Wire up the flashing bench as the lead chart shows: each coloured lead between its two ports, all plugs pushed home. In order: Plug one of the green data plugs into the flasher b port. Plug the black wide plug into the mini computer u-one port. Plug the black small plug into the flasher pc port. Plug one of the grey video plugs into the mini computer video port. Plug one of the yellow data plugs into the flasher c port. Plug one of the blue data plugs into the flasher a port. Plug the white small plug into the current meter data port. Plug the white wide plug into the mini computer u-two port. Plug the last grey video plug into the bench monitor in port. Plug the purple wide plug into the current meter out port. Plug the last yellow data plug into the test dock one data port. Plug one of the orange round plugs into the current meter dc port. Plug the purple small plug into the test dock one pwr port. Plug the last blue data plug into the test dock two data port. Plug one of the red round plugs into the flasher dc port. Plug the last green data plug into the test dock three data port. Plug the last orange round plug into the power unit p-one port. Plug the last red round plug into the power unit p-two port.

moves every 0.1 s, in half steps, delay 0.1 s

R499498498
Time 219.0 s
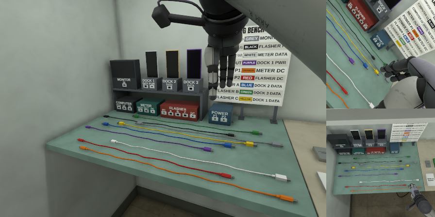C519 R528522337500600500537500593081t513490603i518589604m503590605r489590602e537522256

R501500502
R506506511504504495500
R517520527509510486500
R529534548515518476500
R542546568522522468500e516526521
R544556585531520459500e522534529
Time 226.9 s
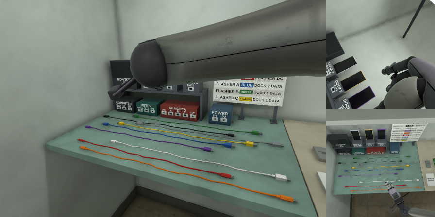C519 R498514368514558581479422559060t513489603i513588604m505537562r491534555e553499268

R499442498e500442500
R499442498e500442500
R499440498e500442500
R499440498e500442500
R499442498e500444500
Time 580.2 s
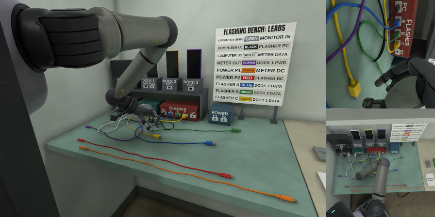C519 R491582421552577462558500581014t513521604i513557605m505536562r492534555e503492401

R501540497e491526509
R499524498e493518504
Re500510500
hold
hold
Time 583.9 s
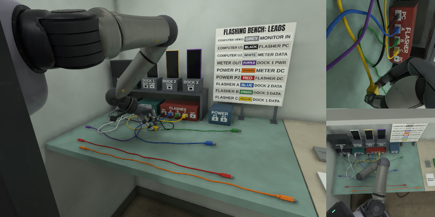C519 R490580424556577469549500587004t514528604i513551606m505538553r491536547e504491400

R476456544502452499500
R476456544499452498500
R475456547500450500500
R474456545500450500500
R475454547500450500500
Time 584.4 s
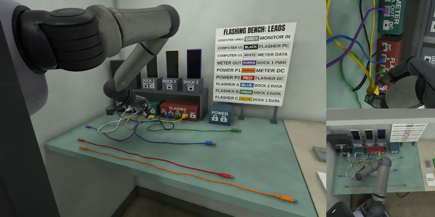C519 R486571433563577489517500598004t514528604i513551606m505538553r491536547e505484398

R477454546500450500500
R477454546502450499500t500510497i502489496r500501500
R477456546502450499500t500512496i502487495e525478466
R477454546502450499500t500515495i503485494
R477454546500450500500t501517494i503483494
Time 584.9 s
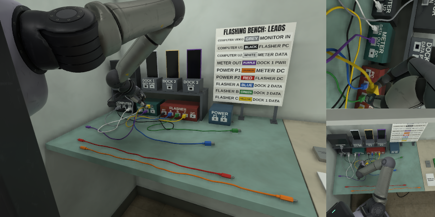C519 R481563444564576512483500598004t513528604i513550605m505538553r491536547e508478393

R477454546500450500500t501519493i503482493
R477454546500450500500t502521492i503480491
R478454548500450500500
R479456547500450500500e519484467
R479456547501450502500e515486472
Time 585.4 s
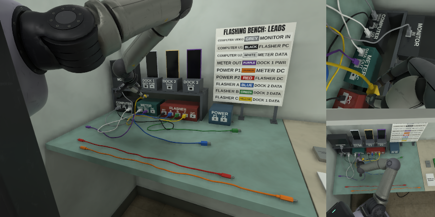C519 R477554454556576532450500587003t511528604i515550605m505538553r491537547e513473386

R479454547501450502500e509482477
R478454548501450502500t506521491e499474485
R478454548500450500500e489468492
R480456549502450499500
R484464556502452499500
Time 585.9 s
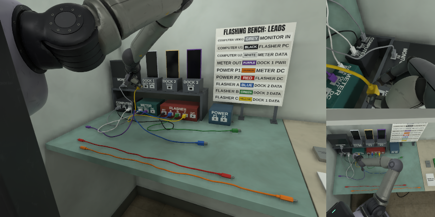C519 R472545464541577549423500564003t511529604i515550605m505538553r491537547e514469382

R491476561502456499500
R499498559500468500500
R507516553500480500500
R507520535t506520492
R505514518501496502500
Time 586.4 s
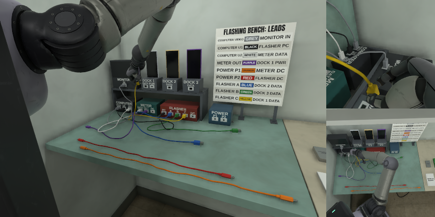C519 R471543476529576558410500544003t512529604i515550606m505538553r491537547e508465387

Rt505514495i501486494
Rt503509497i499491497
hold
hold
hold
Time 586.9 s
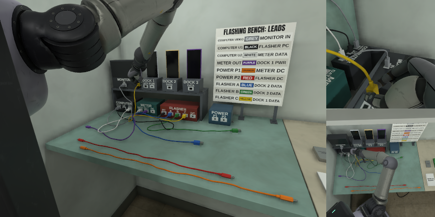C519 R472545477527576559410499543004t515528604i513551606m505538553r491537547e508468388

R502506504493496499500
R504514507487492500500t500508498
R506520515480488501500
R508524520476488501500
R510518528482490500500
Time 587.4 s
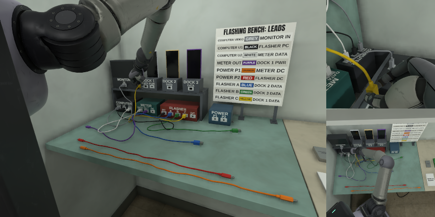C519 R472548479525580554408502539004t515528604i513551606m505538553r491537547e504465391

R512510532488494499500t499510497
R510502524
Ri502490497
hold
hold
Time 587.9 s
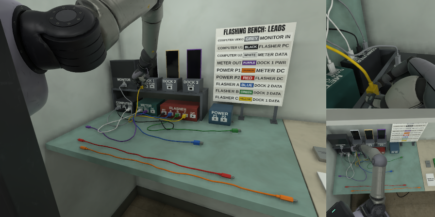C519 R475550483523584549407505535004t514528604i513551606m505538553r491537547e495465397

hold
hold
hold
hold
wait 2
R499498503500506504500
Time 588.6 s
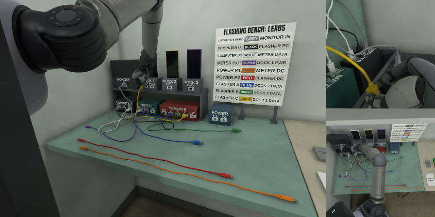C519 R475550483523584549407505535004t514528604i514551606m505538553r491537547e495465397

R499500507499510507500
R500500509501512506500
R502500508
R502498508
R502498508
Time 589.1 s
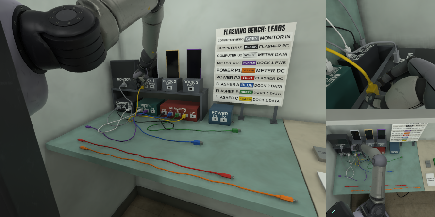C519 R475550485523585548409502540004t514528604i514551606m505538553r491537547e495466398

R502498508
R504498507
R503498505i501489496
R502498504500500500500t500513496i502487495
R502498504t500515495i502485494
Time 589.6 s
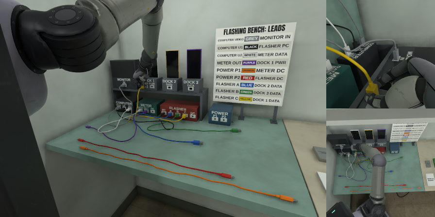C519 R475550486523585548409502540004t514528604i514550606m505538553r491537547e495467399

Rt500517494i503484494
Rt500519493i502482493
Rt500521491i503480491
R502500504t502530484i505470483m500500501
R505500506t504538477i509463475
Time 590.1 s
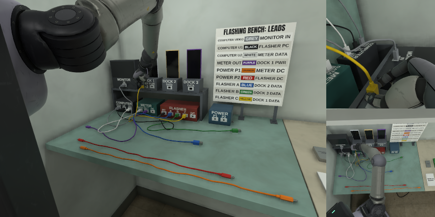C519 R475550486523585548409502540003t515529604i513550605m505538553r491537547e494467399

R508502507t504537476i509462473
R509502509i509461473
R510502511t503537477m500500499
R510500511t503535478i510460472e492504506
R513500511e489504510
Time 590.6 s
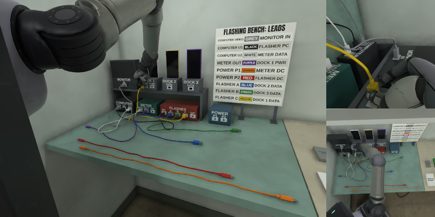C519 R476550487522585548408501540001t515531603i513552606m505538553r491537547e494468399

R514502513
R514502513
R514502513
hold
Rt500534479i509459471
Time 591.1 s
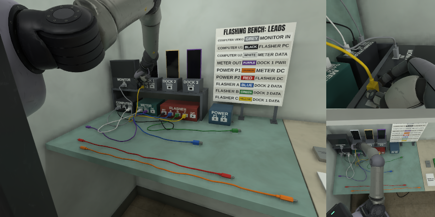C519 R476550487522585548408501540000t517532603i513552606m505537552r491537547e493468400

hold
hold
R507502505502500499500
R505502502502496499500
R504502500502494499500
R507502501499494498500
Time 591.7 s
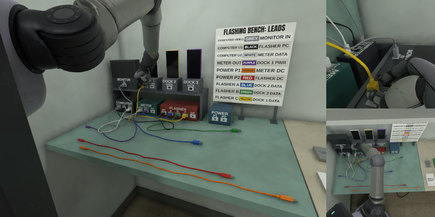C519 R476550487522585548408501539000t516532603i513552606m505537552r491537547e493468400

R507502501499496498500
R506500503
Rt500533480i509458470
hold
hold
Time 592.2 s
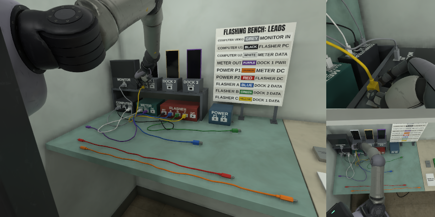C519 R477550487520585549407502536000t515532603i513552606m505537552r491537547e494468400

R507500505
R509502509
R510502511
R513502511
R514502513
